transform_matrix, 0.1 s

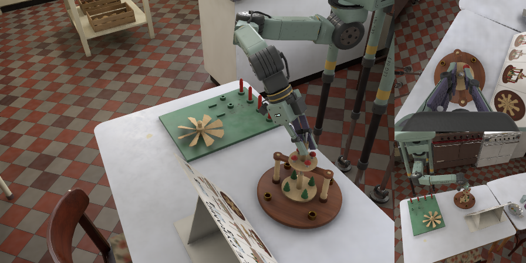R 683 344 201, -19 49 -85, 93 37 1, 15. Base. Camera 1193 845 846, -30 -71 -64, -89 46 -9
matrix: -0.325 0.927 -0.187 0.683 0.787 0.375 0.489 0.344 0.524 0.012 -0.852 0.201; gripper: 0.015
base: 0.000 0.000 0.000

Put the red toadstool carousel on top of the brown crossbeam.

matrix: -0.327 0.926 -0.187 0.682 0.788 0.376 0.487 0.344 0.521 0.012 -0.853 0.193; gripper: 0.007
